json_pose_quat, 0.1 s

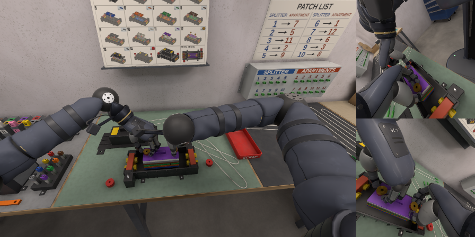R 459 -137 98, 0 1 -100, 93 -37 -1, 23, tips 15 28 124, 24 65 126, 6 66 125, -10 40 66, -21 39 60. L 488 -39 98, -1 0 -100, 53 85 0, 23, tips 15 -28 124, 24 -66 125, 6 -65 125, -10 -40 66, -21 -39 60. Base. Head -20 39. Camera 131 -30 519, 73 -27 -63, -35 -94 0
{"right": {"position": [0.459, -0.137, 0.098], "rotation": [0.006, -0.828, -0.561, -0.004], "gripper": 0.023, "thumb": [0.015, 0.028, 0.124], "index": [0.024, 0.065, 0.126], "middle": [0.006, 0.066, 0.125], "ring": [-0.010, 0.040, 0.066], "little": [-0.021, 0.039, 0.060]}, "left": {"position": [0.488, -0.039, 0.098], "rotation": [0.003, -0.274, -0.962, 0.001], "gripper": 0.023, "thumb": [0.015, -0.028, 0.124], "index": [0.024, -0.066, 0.125], "middle": [0.006, -0.065, 0.125], "ring": [-0.010, -0.040, 0.066], "little": [-0.021, -0.039, 0.060]}, "base": [0.000, 0.000, 0.000], "head": [-0.357, 0.675]}

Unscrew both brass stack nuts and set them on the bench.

{"right": {"position": [0.459, -0.137, 0.099], "rotation": [0.000, -0.878, -0.479, -0.003], "gripper": 0.017, "thumb": [0.015, 0.031, 0.124], "index": [0.024, 0.061, 0.126], "middle": [0.006, 0.061, 0.125]}, "left": {"position": [0.488, -0.040, 0.098], "rotation": [-0.001, -0.365, -0.931, 0.001], "gripper": 0.019, "thumb": [0.015, -0.032, 0.124], "index": [0.024, -0.067, 0.125], "middle": [0.007, -0.065, 0.125], "ring": [-0.010, -0.041, 0.066]}}
